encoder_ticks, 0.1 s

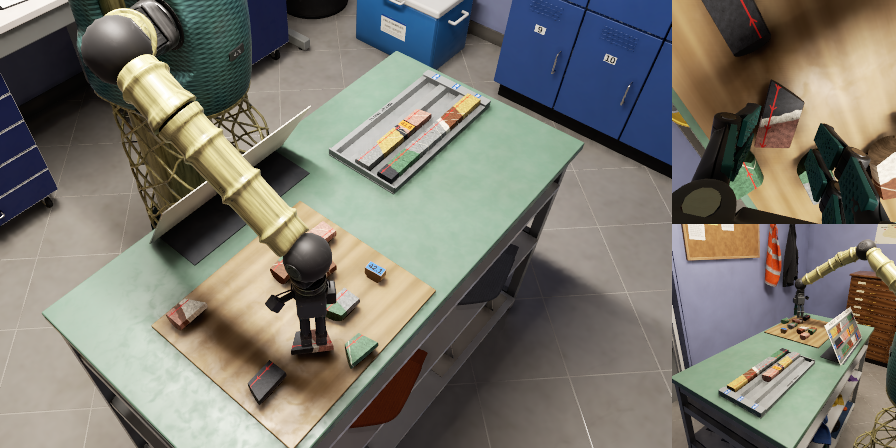R joints 134 34 5 79 -32 -55 137, 820 -551 89, 0 1 -100, -64 77 1, 59. Torso joints 609. Base. Camera 1223 -1081 1210, -35 54 -77, 84 54 0
3568,2435,2101,2945,1683,1417,3605,59,609,0,0,2048

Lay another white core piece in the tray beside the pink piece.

3563,2436,2097,2938,1685,1421,3604,59,609,0,0,2048
